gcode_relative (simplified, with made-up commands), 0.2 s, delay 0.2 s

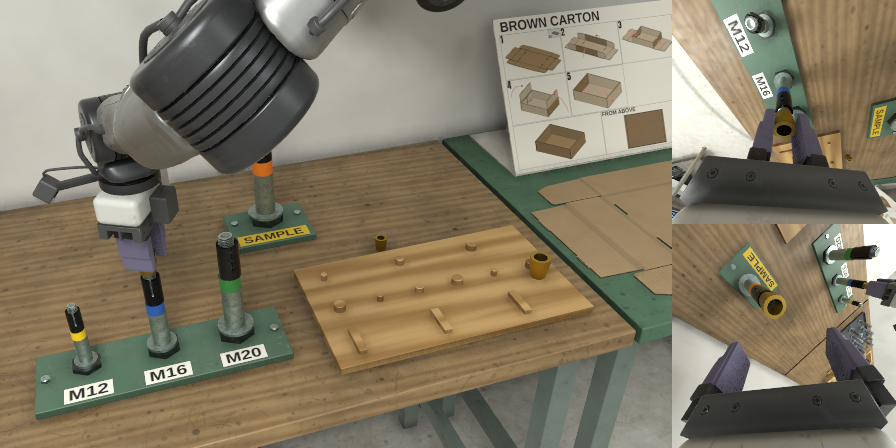R 481 -1 301, -8 41 -91, -25 87 41, 94. L 430 356 170, 0 0 -100, 21 -98 0, 24. Base. Camera -68 915 672, 33 -77 -55, -92 -39 -1

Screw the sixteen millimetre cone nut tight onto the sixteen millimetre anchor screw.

T2 G91 G1 X0.0 Y0.0 Z0.0 A0.1 B-0.2 C-0.2 S35.0
